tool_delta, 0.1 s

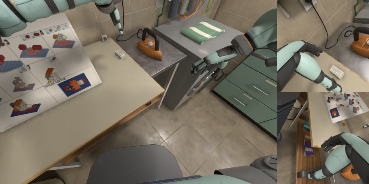R 261 306 282, 0 100 0, -100 0 6, 64, tips 12 0 105, 17 78 106, 3 77 106. L -83 241 497, 24 97 8, 32 0 -95, 81, tips 13 10 103, 18 -89 104, 3 -90 105. Base. Camera 1336, 1 84 54, 100 -1 0

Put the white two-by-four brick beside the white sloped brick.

R500500500500500500501t500500500i500500500m500500500 L483479547504501486500t500500500i500500501m500500500 B500500500
